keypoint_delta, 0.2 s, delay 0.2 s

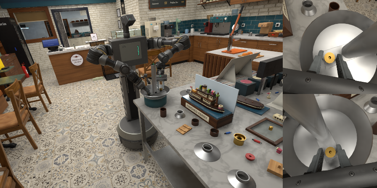R 11 556 1152, 60 79 9, 14 0 -99, 33. L 120 558 1201, -7 79 -61, -99 -1 11, 33. Base. Camera 680, -4 44 89, 100 9 0

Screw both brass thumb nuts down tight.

R525500454418500573484500610 L471500496563500483559499526 B500500500
